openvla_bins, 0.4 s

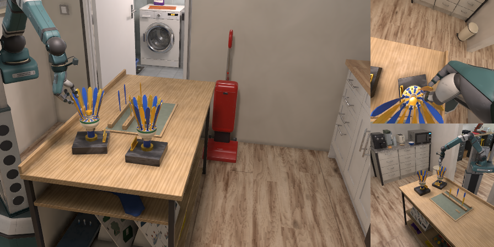R -491 -108 1562, 43 55 72, -55 79 -28, 9, tips 15 29 125, 15 62 126, 7 43 69. Base. Camera 882, 3 -89 -45

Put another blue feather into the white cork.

127 122 123 128 130 129 16 128 128 128 128 128 128 128 128 129 128 128 128
